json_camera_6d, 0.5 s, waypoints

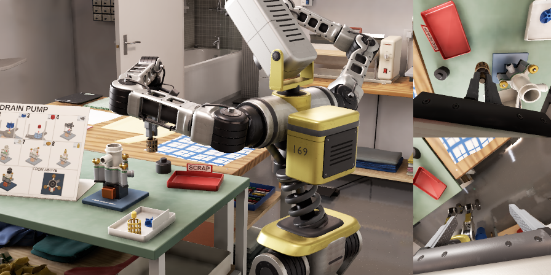R 257 -228 2060, 0 96 27, 74 -18 65, 110. L -172 -15 1907, 0 96 27, -66 20 -72, 12. Base. Camera 704, 0 -96 -27
{"right": {"position": [0.257, -0.228, 2.060], "rotation": [-0.675, -0.204, 0.709, 0.737, -0.183, 0.650], "gripper": 0.110}, "left": {"position": [-0.172, -0.015, 1.907], "rotation": [0.751, 0.177, -0.636, -0.660, 0.200, -0.724], "gripper": 0.012}, "base": [0.000, 0.000, 0.000]}

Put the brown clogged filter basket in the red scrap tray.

{"right": {"position": [0.257, -0.228, 2.060], "rotation": [-0.675, -0.204, 0.709, 0.737, -0.183, 0.650], "gripper": 0.110}, "left": {"position": [-0.102, 0.048, 1.977], "rotation": [0.751, 0.178, -0.636, -0.661, 0.204, -0.722], "gripper": 0.000}, "base": [0.000, 0.000, 0.000]}
